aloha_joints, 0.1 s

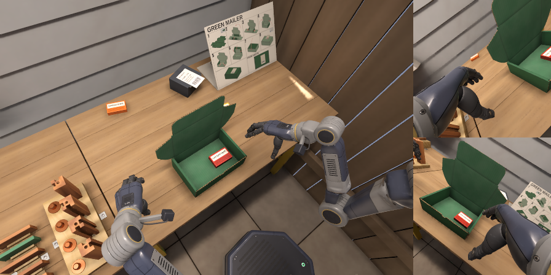R joints -33 18 31 122 5 -94 0, 460 -115 179, 9 23 -97, 99 9 12, 96, tips 15 -11 123, 21 105 125, 4 106 125, -13 106 122, -27 101 104. L joints 48 43 -35 79 56 -77 -27, 585 299 155, 10 -21 -97, -91 38 -18, 84, tips 15 2 124, 21 -96 126, 3 -97 125, -12 -96 121, -28 -96 106. Torso joints 622. Base. Camera 330 335 896, 33 -39 -86, -67 -74 7
[0.836, 0.756, -0.604, 1.384, 0.981, -1.347, -0.468, 0.87, 0.015, 0.002, 0.124, 0.021, -0.096, 0.126, 0.003, -0.097, 0.125, -0.012, -0.096, 0.121, -0.028, -0.096, 0.106, -0.572, 0.311, 0.547, 2.134, 0.096, -1.645, 0.004, 1.00, 0.015, -0.011, 0.123, 0.021, 0.105, 0.125, 0.004, 0.106, 0.125, -0.013, 0.106, 0.122, -0.027, 0.101, 0.104, 0.622, 0.000, 0.000, 0.000]

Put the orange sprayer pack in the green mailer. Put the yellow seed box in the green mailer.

[0.836, 0.818, -0.580, 1.221, 0.993, -1.263, -0.420, 0.87, 0.015, 0.002, 0.124, 0.021, -0.096, 0.126, 0.004, -0.097, 0.125, -0.012, -0.097, 0.121, -0.028, -0.098, 0.106, -0.399, 0.322, 0.640, 2.165, 0.310, -1.716, -0.267, 1.00, 0.015, -0.012, 0.123, 0.021, 0.106, 0.125, 0.004, 0.106, 0.125, -0.013, 0.107, 0.122, -0.029, 0.105, 0.102, 0.621, 0.000, 0.000, 0.000]
